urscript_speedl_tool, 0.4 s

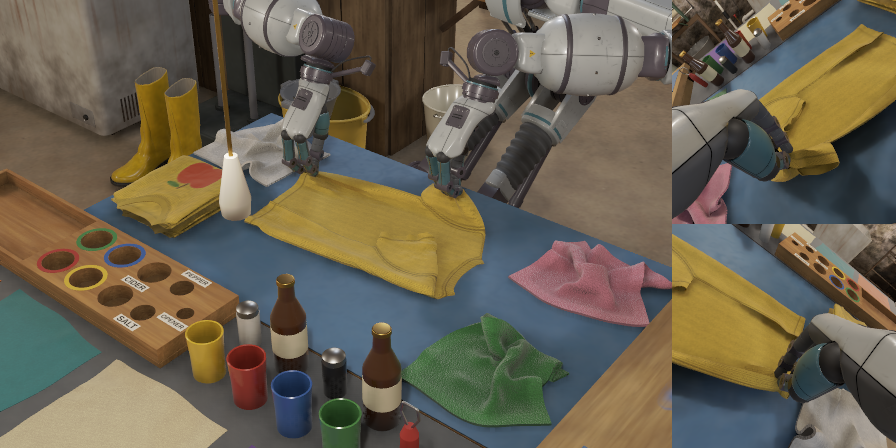R -74 957 1670, 10 99 11, -63 14 -76, 0, tips 20 56 150, 30 67 154, 6 66 153. L 188 918 1519, 10 99 12, 62 -15 77, 0, tips 19 -54 151, 29 -68 154, 7 -63 152. Base. Camera 1805, -2 55 84, 100 3 0

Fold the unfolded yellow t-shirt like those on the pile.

speedl(in_tool([0.002, 0.026, -0.018, 0.12, 0.00, -0.03]), a=5) # right
rq_move(255) # right
set_thumb([0.000, 0.000, 0.000]) # right
set_index([0.000, 0.000, 0.000]) # right
set_middle([0.000, 0.000, 0.000]) # right
speedl(in_tool([-0.004, -0.054, -0.041, -0.13, 0.00, -0.02]), a=5) # left
rq_move(255) # left
set_thumb([0.000, 0.000, 0.000]) # left
set_index([0.000, 0.000, 0.000]) # left
set_middle([0.000, 0.000, 0.000]) # left
set_base([0.000, 0.000, 0.000])
